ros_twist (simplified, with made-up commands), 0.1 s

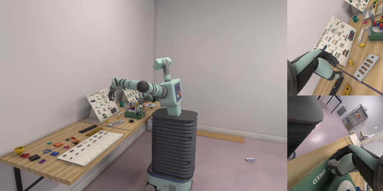R 325 80 53, 11 3 -99, -25 97 0, 16, tips 12 24 104, 21 52 105, 5 54 105. L 465 388 252, 1 0 -100, -88 48 -1, 23, tips 12 -22 105, 20 -57 105, 6 -57 105. Base. Camera -449 1860 687, 37 -90 -22, -92 -38 1

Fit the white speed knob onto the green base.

right_twist: {linear: {x: 0.000, y: 0.000, z: 0.000}, angular: {x: 0.00, y: 0.00, z: 0.00}}
right_gripper: {position: 0.003}
right_thumb: {thumb_x: -0.010, thumb_y: -0.091, thumb_z: 0.020}
right_index: {index_x: 0.011, index_y: 0.050, index_z: 0.010}
right_middle: {middle_x: 0.001, middle_y: 0.051, middle_z: 0.011}
left_twist: {linear: {x: 0.000, y: 0.000, z: 0.000}, angular: {x: 0.00, y: 0.00, z: 0.00}}
left_gripper: {position: 0.023}
left_thumb: {thumb_x: 0.000, thumb_y: 0.000, thumb_z: 0.000}
left_index: {index_x: 0.000, index_y: 0.000, index_z: 0.000}
left_middle: {middle_x: 0.000, middle_y: 0.000, middle_z: 0.000}
cmd_vel: {linear: {x: 0.000, y: 0.000}, angular: {z: 0.00}}
